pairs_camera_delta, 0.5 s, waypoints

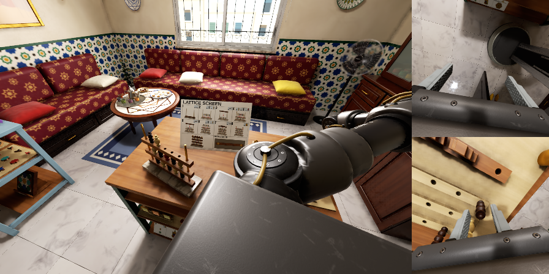R 511 165 728, 0 77 64, 91 -27 32, 42. L -329 284 228, 0 77 64, 96 17 -20, 110. Base. Head -62 40. Camera 1442, 0 -77 -64

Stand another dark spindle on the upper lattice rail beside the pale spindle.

R: position x=+0 y=+16 z=+13 rotation rx=+0.1 ry=+0.1 rz=-0.1 | L: position x=+0 y=+0 z=+0 | base forward=+0 left=+0 turn_left=+0.0 | head pan=+0.1 tilt=+0.0
